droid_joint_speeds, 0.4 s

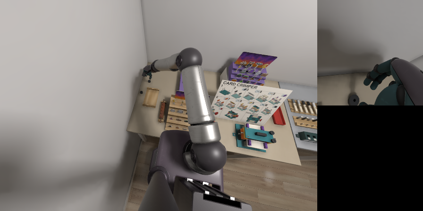R joints -20 73 16 64 9 10 -38, 626 378 76, 0 0 -100, 64 77 0, 30, tips 15 24 125, 24 69 126, 6 69 125, -10 40 66, -22 39 59. Torso joints 867. Base. Camera 4 168 880, 42 8 -90, 19 -98 0

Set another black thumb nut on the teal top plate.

[0.02, 0.12, 0.03, -0.07, -0.02, -0.04, -0.04, 0.63, 0.000, -0.005, 0.000, -0.003, 0.008, 0.000, 0.000, 0.006, 0.000, 0.000, 0.000, 0.000, 0.000, 0.000, 0.000, 0.000, 0.000, 0.000, 0.000]
